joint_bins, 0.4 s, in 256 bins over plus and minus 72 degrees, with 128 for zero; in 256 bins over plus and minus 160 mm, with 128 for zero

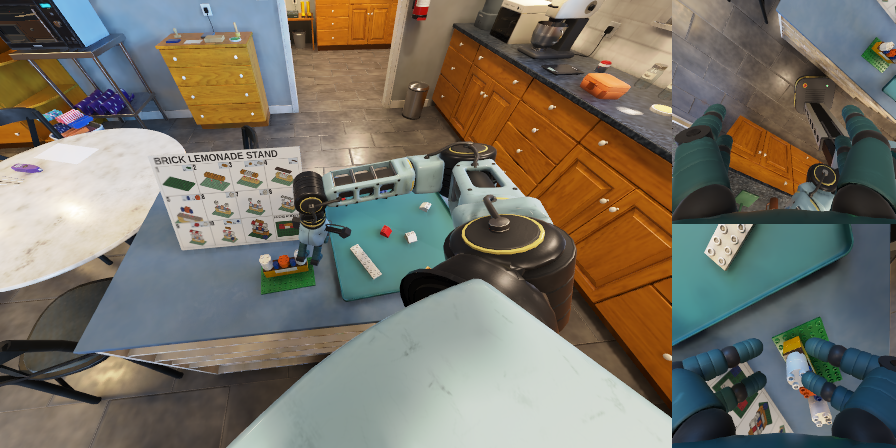R joints 57 62 -76 121 -111 84 114, 389 -224 102, 1 0 -100, -56 83 0, 34, tips 19 -25 109, 19 26 110, -19 24 109, -19 -25 109. L joints 2 136 27 86 139 -113 108, 354 354 565, 0 0 -100, 0 -100 0, 112, tips 19 66 131, 19 -66 131, -19 -66 131, -19 66 131. Torso joints 803. Base. Head -41 52. Camera 110 -49 645, 46 -40 -79, -66 -75 0

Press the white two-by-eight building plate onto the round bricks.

111 159 124 135 123 102 158 79 128 128 128 128 128 128 128 128 128 128 128 128 127 128 128 128 128 128 128 255 128 128 128 128 128 128 128 128 128 128 128 128 128 128 128 128 128 128
